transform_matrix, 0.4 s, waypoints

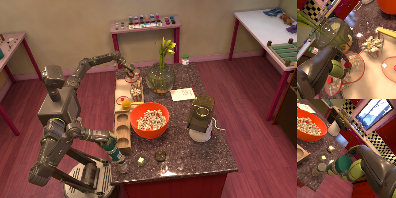R 408 -361 1250, 21 0 -98, 95 25 20, 57, tips 15 10 124, 24 82 126, 6 82 126, -10 43 56, -22 41 51. L 466 487 1082, 0 1 -100, -99 17 1, 8, tips 14 -32 123, 19 -64 125, 7 -45 63, -10 -43 56, -22 -42 51. Base. Camera 699 -1150 2267, -5 75 -66, 100 0 -7
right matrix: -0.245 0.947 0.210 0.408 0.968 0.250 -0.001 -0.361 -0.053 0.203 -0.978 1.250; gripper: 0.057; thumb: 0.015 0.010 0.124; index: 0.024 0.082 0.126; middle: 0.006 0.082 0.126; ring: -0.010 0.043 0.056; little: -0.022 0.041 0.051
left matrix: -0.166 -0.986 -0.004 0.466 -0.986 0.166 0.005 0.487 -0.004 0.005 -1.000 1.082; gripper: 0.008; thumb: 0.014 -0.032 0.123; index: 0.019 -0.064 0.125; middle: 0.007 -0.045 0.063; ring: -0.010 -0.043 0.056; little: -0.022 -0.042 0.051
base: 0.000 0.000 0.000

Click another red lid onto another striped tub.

right matrix: -0.245 0.947 0.210 0.408 0.968 0.250 0.000 -0.361 -0.052 0.204 -0.978 1.251; gripper: 0.041; thumb: 0.017 0.041 0.118; index: 0.023 0.067 0.124; middle: 0.006 0.066 0.122; ring: -0.011 0.042 0.056; little: -0.021 0.041 0.051
left matrix: -0.168 -0.986 0.002 0.500 -0.986 0.168 0.011 0.491 -0.011 -0.001 -1.000 1.078; gripper: 0.000; thumb: 0.019 -0.056 0.115; index: 0.019 -0.040 0.116; ring: -0.010 -0.042 0.056
